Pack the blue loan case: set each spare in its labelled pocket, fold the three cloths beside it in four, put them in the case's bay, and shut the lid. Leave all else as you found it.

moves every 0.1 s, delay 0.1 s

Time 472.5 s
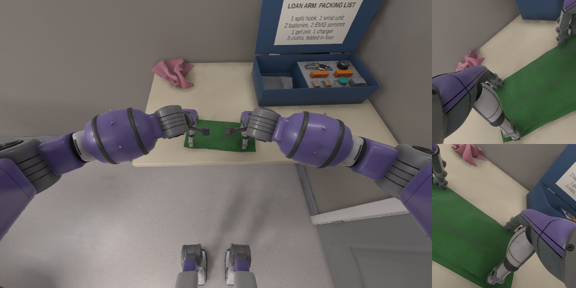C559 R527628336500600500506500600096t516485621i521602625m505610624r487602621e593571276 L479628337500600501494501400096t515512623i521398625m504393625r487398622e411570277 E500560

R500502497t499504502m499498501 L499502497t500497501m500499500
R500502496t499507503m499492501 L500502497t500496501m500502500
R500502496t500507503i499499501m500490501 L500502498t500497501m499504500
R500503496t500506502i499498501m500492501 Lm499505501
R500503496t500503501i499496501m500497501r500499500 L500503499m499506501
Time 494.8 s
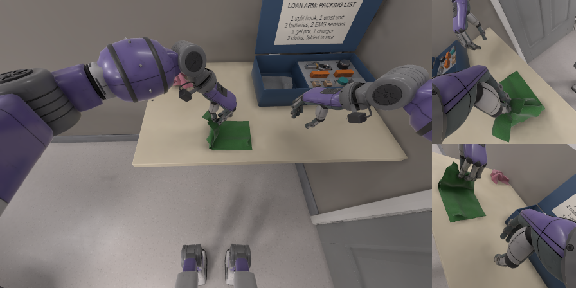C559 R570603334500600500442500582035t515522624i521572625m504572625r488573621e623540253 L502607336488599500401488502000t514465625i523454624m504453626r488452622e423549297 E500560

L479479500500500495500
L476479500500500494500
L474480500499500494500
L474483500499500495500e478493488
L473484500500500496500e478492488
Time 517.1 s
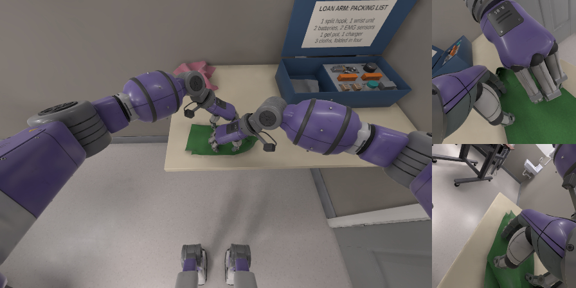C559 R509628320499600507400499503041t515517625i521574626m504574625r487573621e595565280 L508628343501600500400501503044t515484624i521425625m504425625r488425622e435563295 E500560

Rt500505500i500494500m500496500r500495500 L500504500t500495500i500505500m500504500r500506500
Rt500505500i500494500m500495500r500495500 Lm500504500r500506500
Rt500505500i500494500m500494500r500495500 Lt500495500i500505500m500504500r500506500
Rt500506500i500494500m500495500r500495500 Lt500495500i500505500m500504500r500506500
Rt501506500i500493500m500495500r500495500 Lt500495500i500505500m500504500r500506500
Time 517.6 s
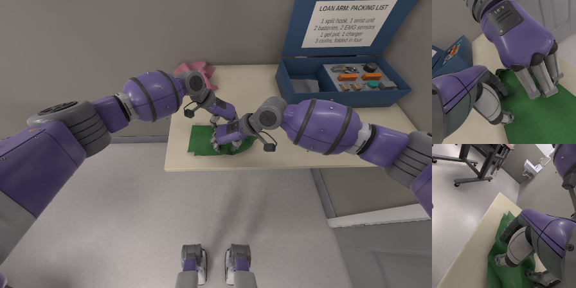C559 R509628320499600507400498503030t514521625i521566626m504567625r488566621e595565280 L508628342501600500400501503035t515481624i521431625m504431625r488434622e435563295 E500560

R501504500t501507500i500493500m500495500r500495500 Lt500494500i500505500m500504500r500506500
Rt501507500i500493500m500495500r500495500 Li500505500m500504500r500506500
Rt501508499i500493499m500495500r500495500 Lt501494500i500505500m500504500r500506500
Rt501508499i500492499m500495500r500495500 Lt501494500i500505500m500505500r500506500
Rt501508500i500493500m500495500r500495500 Lt501493500i500506500m500505500r500506500
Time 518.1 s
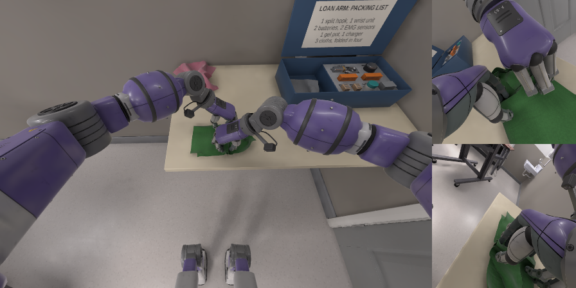C559 R509628320498600507400498503015t514528625i521556625m504560626r487558622e595565280 L508628342501600500400501503024t515476625i521438626m504437625r487443622e435563295 E500560

Rt501507500i500495500m500495500r500495500 Lt500493500i500506500m500505500r500506500
Rt501502499i500499499m500495499r500495500 Lt500493500i500506500m500505500r500506499
Rt501500499m500495500r500495500 Lt500493499i500507499m500505500r500506499
Rm500495500r500495500 L499504500t500492499i500507499m500505500
Rm500495500r500494500 Lt500497499i500507499m500505500
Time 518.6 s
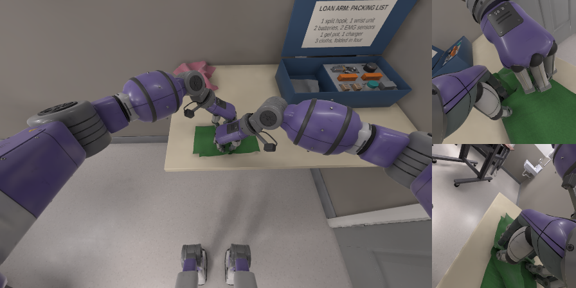C559 R509628320498600507400498503009t514529624i521554625m504553626r487552622e595565280 L508628342502600500400502503011t515470625i522445626m504443626r487452621e435563295 E500560

Rm500494500 Li499507499m500506500
Rt501506499i500498499m500499499 Li499507498m500506499
R501505499t502513497i499494498m500497498 L499505500t500496499i499504499m500502499
Rt503520495i499491497m500496497 Lt501488498i499506498m501502499
Rt503519495i499491497m500495497 Lt501481495i499509496m501504498
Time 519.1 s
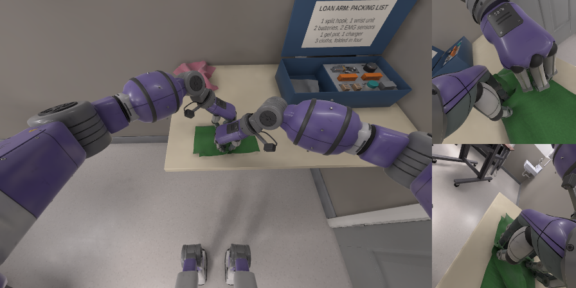C559 R509628320498600507400498503004t514533624i521553625m504551626r487548622e595565280 L509628342502600500400502503009t515472625i521448626m504446625r487453621e435563295 E500560

Rt503517495i500490497m501494497 Lt502478493i499512495m501505497
Rt503516495i500490496 Lt501479494m500505498
Rm501493497
R501505499i499490496
Li499511496
Lt501481494m501504499
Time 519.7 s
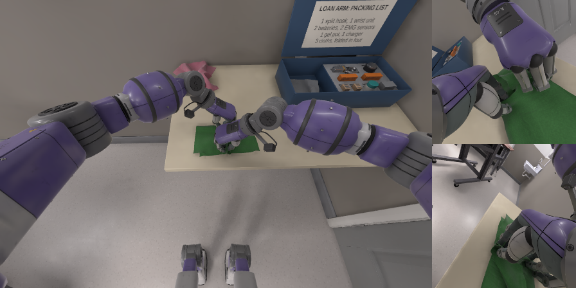C559 R509628320498600508400498503002t514534624i522552625m504551626r487548622e595565280 L509628342502600500400502503003t515467625i521450626m504449624r487453621e435563294 E500560

Rt502517494
Lt501480493i499512495
L498505500m500505498
hold
Lt501480493
Lm500505499
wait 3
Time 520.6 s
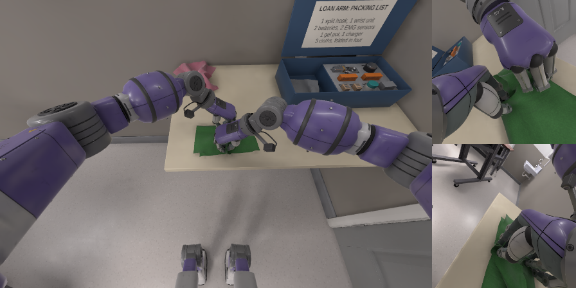C559 R509628320498600508400498503002t514534624i522552625m504551626r487548622e595565280 L509628342502600500400502503001t516467625i523452625m504450624r487453621e435563294 E500560

Lt501479493
hold
hold
Lm500505498
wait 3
R502500500 L498499500
R501495500499500499500 L499494500500499501500
R500487500499499498500t502516495 L500486500500499501500
R499479500 L500479500499499502500
R498475501500499499500i498489496 L500475500i496511495
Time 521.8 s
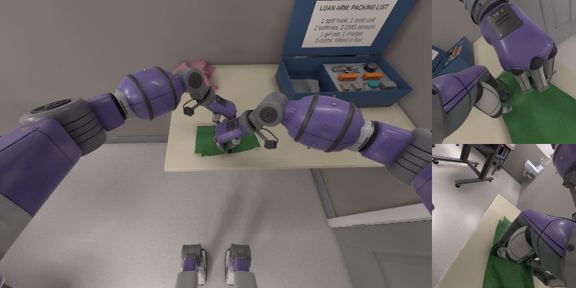C559 R509622320500600507400500502001t515535624i522553626m504550625r487548622e595563281 L508622342500600500400500502000t516466625i523452625m504451624r487453621e433560295 E500560

R498473501500499499500t502516495m500493497 L500473500500499501500
R497470500 L499470500
R497468500i499488495 L499468500i499512495
R497468500t503517494 L498468500e492483505
R496469500 L496469500e491482504
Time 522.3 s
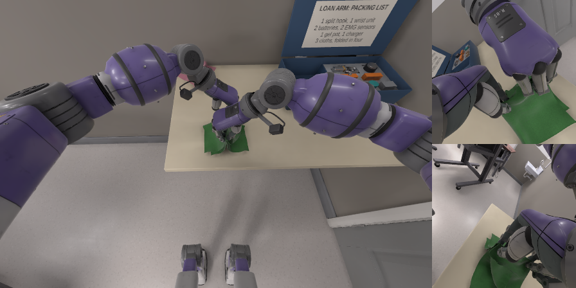C559 R508606320500600507400500501001t514535624i521552626m503549626r487547622e596557284 L508606342500600500400500501000t514466625i519451625m504451624r487453621e428553297 E500560

R496475500m501493497 L495475500
R495481500 L495480500
R492488500 L493488500
R490493500 L490493500
R486496500i498488495 L486496500
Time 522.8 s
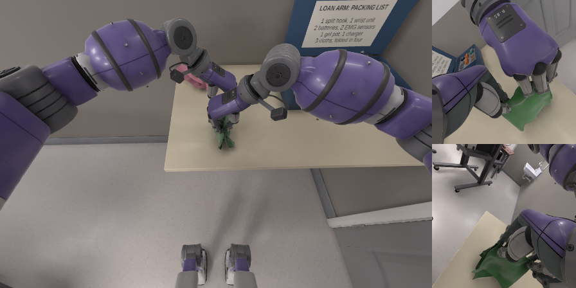C559 R504597320501600507400501501001t514535624i522552626m504549626r487547622e594554287 L504597342499600500400499501000t514466625i519451625m504451624r487453621e425548297 E500560

R482497500e487498511 L482497500
R477498500 L478498500
R474498500 L473498500
R470498500 L470498500
R468499500 L468498500
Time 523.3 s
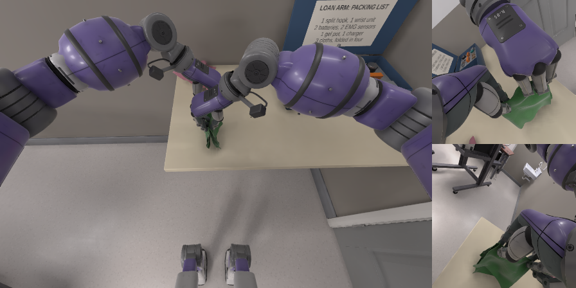C559 R492595320501600507400501501001t514535624i520553626m504549626r487547622e584554293 L492595341500600500400500501000t514466625i519451625m504451624r487453621e416548293 E500560

R467499500 L467499500e480495489
R468499500 L468499500
R474500499 L474499500
R481501499 L481500499
R490500500 L490500500
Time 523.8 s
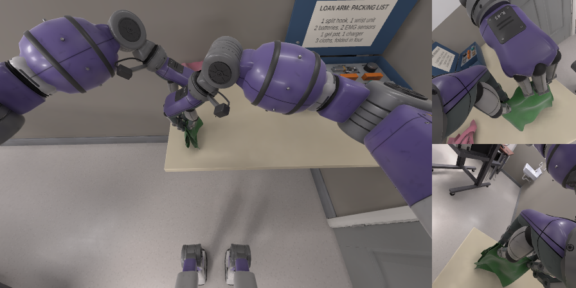C559 R477595320501600506400501501001t514535624i520553626m504549626r487547622e571555298 L477594341500600500400500501000t514466625i519451625m504451624r487453621e407546288 E500560

R496500500500500500500
R500500500
hold
L500500500
hold
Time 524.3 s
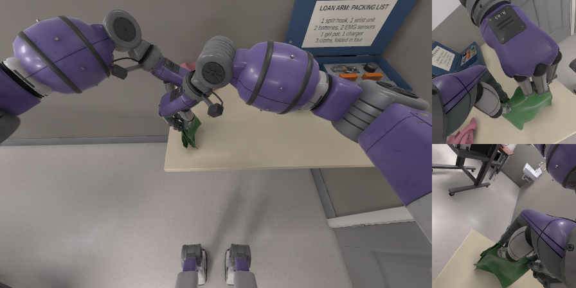C559 R476595320501600507400501501001t514535624i520553626m504549626r487547622e570555299 L476594341499600500400499501000t514466625i519451625m504451624r487453621e407546287 E500560

hold
hold
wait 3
R490500500 L490500500
R479500500 L479500500
R468500500 L468501500
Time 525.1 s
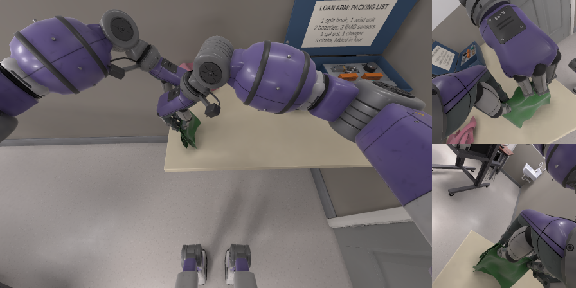C559 R472595320501600506400501501001t514535624i520553626m504549626r487547622e566555300 L472594341499600500400499501000t514466625i519451625m504451624r487453621e404546286 E500560

R462500500 L462501500
R459500500e462496506 L459501500
R460499500e463495504 L459501500
R464499500e467497501 L464501500
R468500499501500501500e470498500 L469502499
